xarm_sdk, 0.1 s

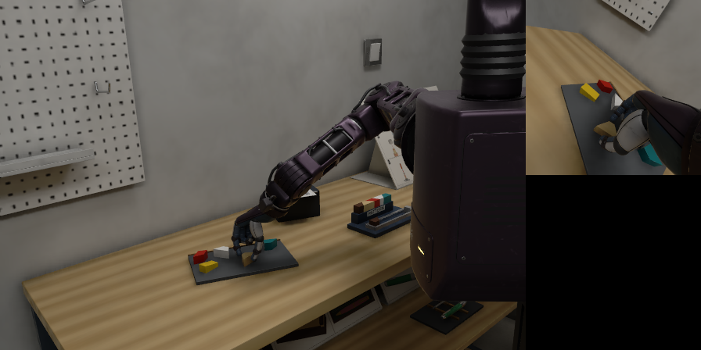R 400 -370 29, 11 17 -98, 84 -54 0, 17, tips 13 19 104, 13 60 105, 6 36 62, -9 34 56, -18 33 50. Base. Camera 239 552 481, 12 -95 -28, -99 -11 -5
arm.set_servo_cartesian([400.3, -370.2, 29.1, 180.0, -11.9, 57.6])
arm.set_gripper_position(177)
arm.move_thumb(13.2, 18.9, 104.1)
arm.move_index(12.9, 60.2, 104.9)
arm.move_middle(5.7, 36.5, 62.2)
arm.move_ring(-8.6, 34.1, 55.6)
arm.move_little(-18.1, 32.8, 49.9)
base.move(0.0, 0.0, 0.0)

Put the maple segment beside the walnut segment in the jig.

arm.set_servo_cartesian([400.4, -370.3, 29.2, 180.0, -11.9, 57.6])
arm.set_gripper_position(125)
arm.move_thumb(13.2, 22.9, 104.1)
arm.move_index(12.9, 56.3, 105.0)
arm.move_middle(5.7, 37.0, 61.6)
arm.move_ring(-8.7, 34.2, 55.7)
arm.move_little(-17.9, 32.8, 49.9)
